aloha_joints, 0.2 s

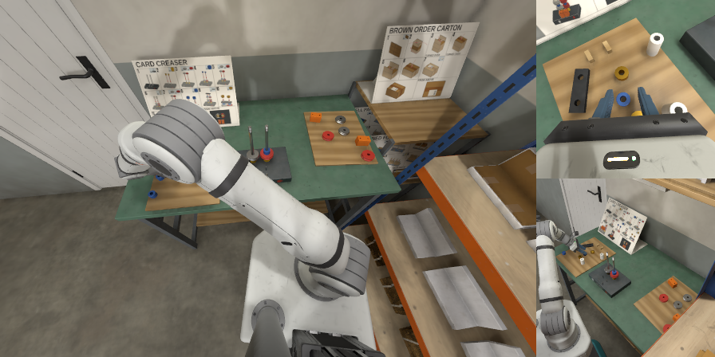R joints -71 46 87 -50 56 -62, 398 540 53, 62 -17 -77, -25 -97 1, 43. Torso joints 449. Base. Camera -8 157 646, 53 5 -85, 9 -100 0
[-1.237, 0.806, 1.517, -0.880, 0.983, -1.083, 0.40, 0.449, 0.000, 0.000, 0.000]

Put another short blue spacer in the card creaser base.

[-1.242, 0.821, 1.498, -0.879, 0.983, -1.083, 0.40, 0.449, 0.000, 0.000, 0.000]
